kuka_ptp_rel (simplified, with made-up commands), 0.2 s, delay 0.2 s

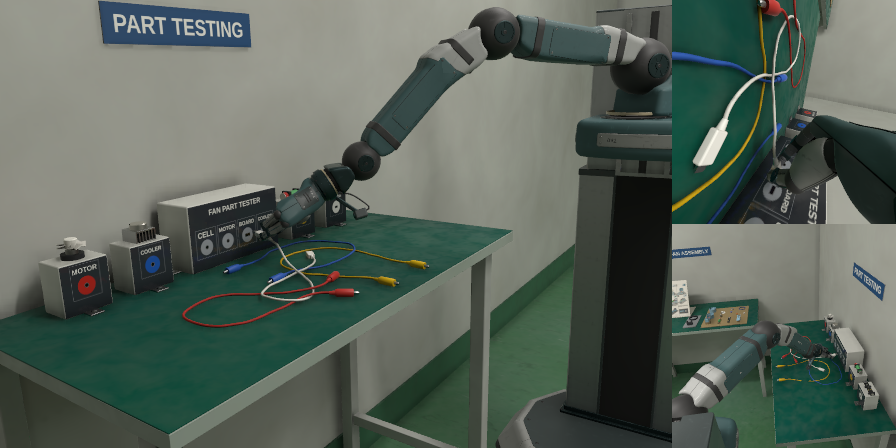R joints 43 72 65 -17 -68, 627 -559 852, 5 -81 -59, 100 8 -3, 3, tips 17 34 125, 16 58 126, 7 45 62. Torso joints 668. Base. Camera 1487 221 1148, -79 -56 -24, -57 82 -3

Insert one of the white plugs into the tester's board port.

PTP_REL {A1 0.45, A2 1.64, A3 -2.27, A4 -0.80, A5 1.48}
GRIP(0.0)
